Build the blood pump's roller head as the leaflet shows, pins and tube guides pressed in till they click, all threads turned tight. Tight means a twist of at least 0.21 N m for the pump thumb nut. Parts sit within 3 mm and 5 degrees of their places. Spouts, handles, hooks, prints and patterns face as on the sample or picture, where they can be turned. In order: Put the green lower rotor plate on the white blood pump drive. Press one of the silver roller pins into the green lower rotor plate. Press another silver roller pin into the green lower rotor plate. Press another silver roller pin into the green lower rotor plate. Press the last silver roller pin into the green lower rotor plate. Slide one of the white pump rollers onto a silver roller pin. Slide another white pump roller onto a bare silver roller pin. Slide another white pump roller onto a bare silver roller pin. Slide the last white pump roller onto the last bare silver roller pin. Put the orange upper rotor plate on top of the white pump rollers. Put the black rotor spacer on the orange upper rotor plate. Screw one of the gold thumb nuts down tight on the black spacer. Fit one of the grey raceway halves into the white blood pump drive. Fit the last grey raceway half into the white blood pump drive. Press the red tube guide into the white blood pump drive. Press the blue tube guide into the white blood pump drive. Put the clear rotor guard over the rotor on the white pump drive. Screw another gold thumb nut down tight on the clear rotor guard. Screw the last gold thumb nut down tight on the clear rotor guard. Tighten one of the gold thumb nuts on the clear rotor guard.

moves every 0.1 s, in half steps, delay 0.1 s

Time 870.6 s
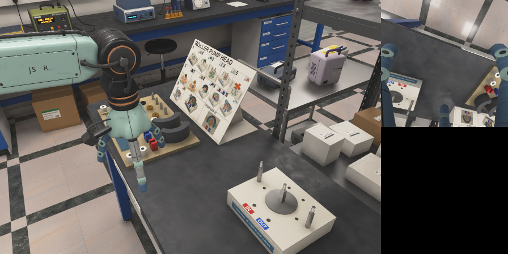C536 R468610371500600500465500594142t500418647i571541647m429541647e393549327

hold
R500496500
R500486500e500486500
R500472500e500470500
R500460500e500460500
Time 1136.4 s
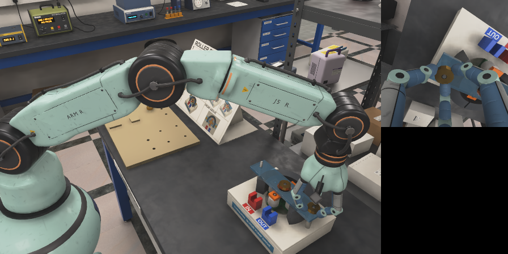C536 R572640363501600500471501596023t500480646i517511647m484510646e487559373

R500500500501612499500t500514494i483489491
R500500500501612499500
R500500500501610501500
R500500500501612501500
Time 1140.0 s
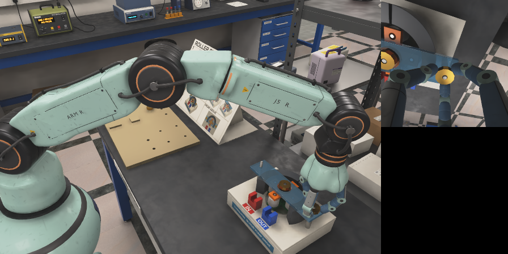C536 R572639363501600500509500400025t500480647i518509648m482512647e487559373

R499502499500612500500t500513494i483493490m516489491
R499500501501610501500i481493490m516488491
R499498501500610500500m515489492
R499498501500610500500i483494491m514489492
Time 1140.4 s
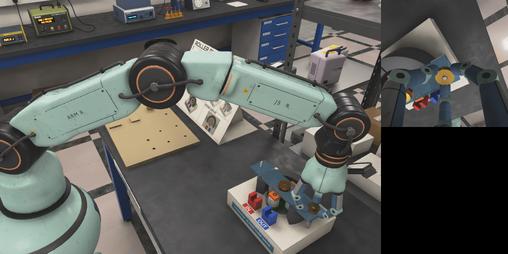C536 R572640363501600500431500427023t500481646i517508646m483511646e487559373

R499498501500610500500t500506498i491497497m507495497
R499498501500610500500t500499500i501500500m500501500
R499498501500554500500t500498500i502501500m498501500
R499496501500462500500t500496500i503503500m496502500
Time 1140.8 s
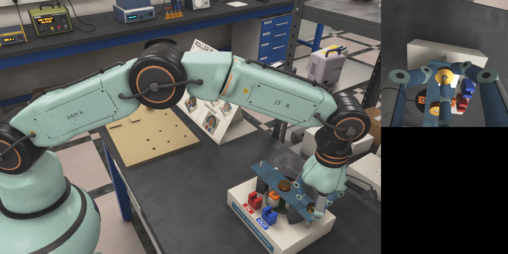C536 R572640363500600500401500485026t500479646i520508647m482512646e487559373

R499496501500406500500
R500496500500392500500m498501500
R500496500500390500500t500499500i502501500
R500496500500390500500t500498500i501501500m499500500
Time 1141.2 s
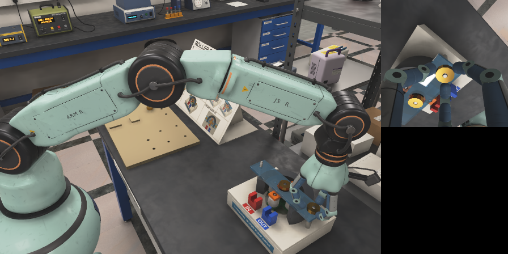C536 R571639363501600500438500421032t500477646i522511647m479513646e487558373

R500496500500388500500i501502500
R500496500500390500500
R500496500500420500500i500501500
R500498500500462500500m499499500
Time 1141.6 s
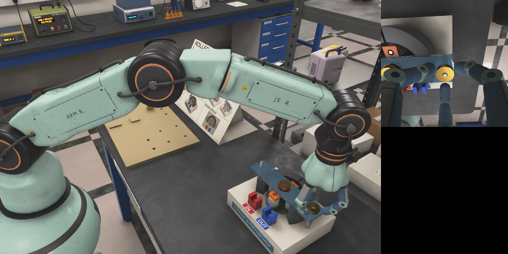C536 R571638363501600500509500400035t500475646i522512647m479513646e487558373

hold
hold
R500494500
R499484501
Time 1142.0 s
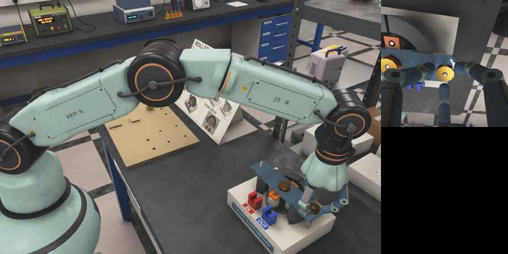C536 R571637363501600500513500401035t500475646i522512647m478512646e487558373

R496468507
R488458516500498500500
R469468539500492500500
R451484564500484500500
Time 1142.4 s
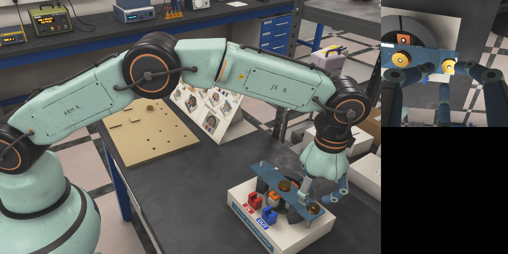C536 R568630367501600500515500401035t500475646i522512647m478512646e483551375

R443494576500474500500
R442502577499466501500t500498500i501501500m499501500
R445508574499464501500
R446510573501464501500
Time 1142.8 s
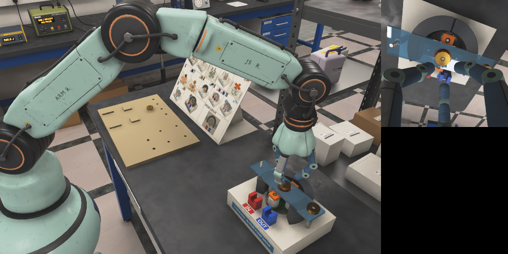C536 R556631384501600499538499407037t500473646i523513647m477513646e474539384

R445510574501462501500
R443512573500462500500
R443512573500464500500
R443512576501464501500
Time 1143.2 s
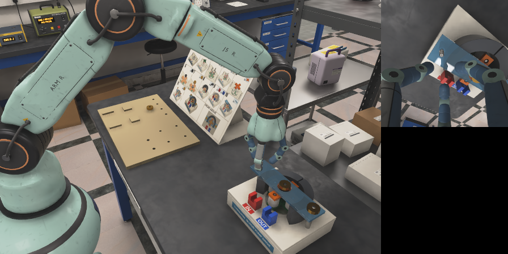C536 R543633400501600500563499422038t500473646i523513647m477513646e466532391

R445512574500462503500
R446512573499464501500
R445512574500464500500
R445512574501464501500
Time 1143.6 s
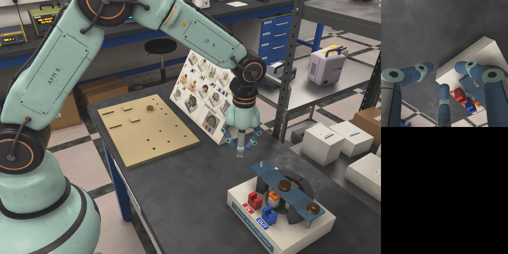C536 R531636417501600499582499443038t500473646i523513647m477513646e459528398

R443512573501464501500
R445512574501464501500
R443512576501462501500
R445512574500462500500
